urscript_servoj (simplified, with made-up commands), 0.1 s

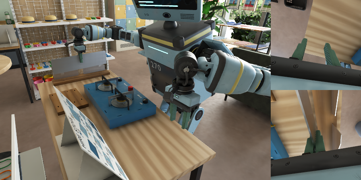R joints 101 86 -78 90 90 -96 0, 399 -591 162, 1 0 -100, 7 -100 0, 2. L joints 142 83 -110 125 101 -100 45, 340 403 216, 0 1 -100, 6 -100 -1, 46. Torso joints 476. Base. Camera 745 779 614, -46 -76 -46, -86 52 0
right: servoj([1.7689, 1.4948, -1.3653, 1.5634, 1.5627, -1.6708, -0.0035])
right: rq_move(250)
left: servoj([2.4730, 1.4573, -1.9163, 2.1786, 1.7668, -1.7523, 0.7897])
left: rq_move(149)
set_torso([0.476])
set_base([0.000, 0.000, 0.0000])

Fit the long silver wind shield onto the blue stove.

right: servoj([1.7815, 1.4591, -1.3265, 1.6659, 1.5767, -1.7224, -0.0131])
right: rq_move(255)
left: servoj([2.4727, 1.4583, -1.9165, 2.1790, 1.7665, -1.7521, 0.7891])
set_base([0.000, 0.000, 0.0001])
